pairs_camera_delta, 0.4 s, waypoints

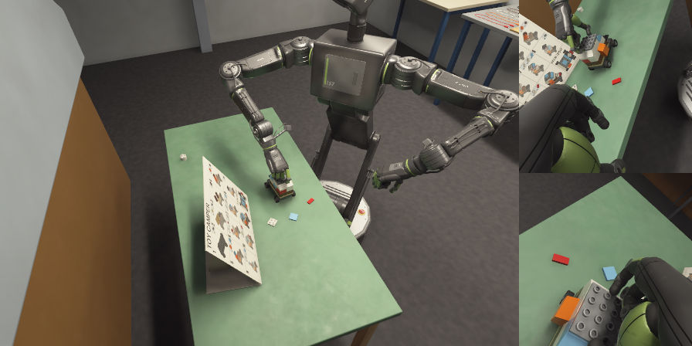R 96 18 1314, 11 68 73, 44 62 -64, 37, tips 16 11 110, 15 80 111, 6 45 63, -10 43 56, -22 42 51. L 446 52 1112, 4 71 70, 90 28 -34, 25, tips 16 -19 124, 15 -74 125, 6 -44 74, -10 -40 66, -22 -39 59. Base. Camera 1773, -5 -72 -69

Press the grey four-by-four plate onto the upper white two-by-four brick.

R: position x=-2 y=+7 z=+17 rotation rx=+1.5 ry=-0.4 rz=+0.6 grip=-15 thumb thumb_x=+1 thumb_y=+25 thumb_z=-5 index index_x=+3 index_y=-22 index_z=-5 middle middle_x=+0 middle_y=+0 middle_z=+0 ring ring_x=+0 ring_y=-1 ring_z=+1 little little_x=+0 little_y=+0 little_z=+0 | L: position x=-1 y=-1 z=+0 rotation rx=+0.0 ry=+0.1 rz=-0.1 grip=-1 thumb thumb_x=+0 thumb_y=+0 thumb_z=+0 index index_x=+0 index_y=+1 index_z=+0 middle middle_x=+0 middle_y=+0 middle_z=+0 ring ring_x=+0 ring_y=+0 ring_z=+0 little little_x=+0 little_y=+0 little_z=+0 | base forward=+0 left=+0 turn_left=+0.0
